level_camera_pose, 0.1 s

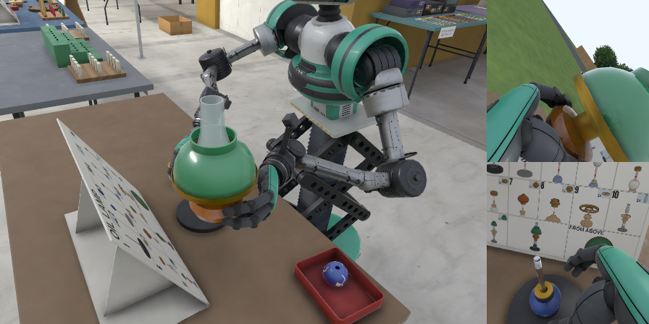R -92 527 717, 28 83 -48, -87 0 -49, 71, tips 15 3 125, 24 89 126, 6 89 126, -10 41 62, -22 40 56. L -19 374 459, -92 -5 -39, -39 -4 92, 80, tips 13 3 125, 23 -91 126, 5 -93 125, -8 -30 78, -22 -42 51. Base. Camera 618, 3 55 84, 100 -5 0
R477632429528583452413500451071t500500500i500500500m500500500r500500500l500500500 L495594365408495461461496592080t500500500i500500500m500500500r500500500l500500500 B500500500

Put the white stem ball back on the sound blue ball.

R470629440527582450412500452073i500501500m501501500r500500502l500500502 L495593365408495461461496592065t506453497i499521499m501524497r500499502
